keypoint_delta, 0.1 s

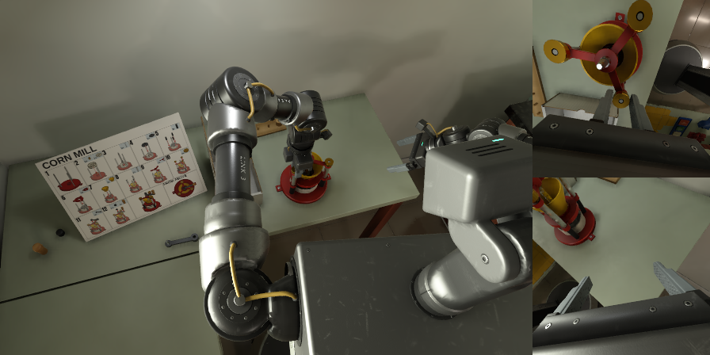R 458 992 658, -56 79 27, 44 0 90, 108. L 117 958 581, 0 100 0, 23 0 -97, 30. Base. Camera 1128, 2 87 50, 100 -2 0

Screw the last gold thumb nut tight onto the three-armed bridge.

R500500500 L499500500502500494499500507 B500500500
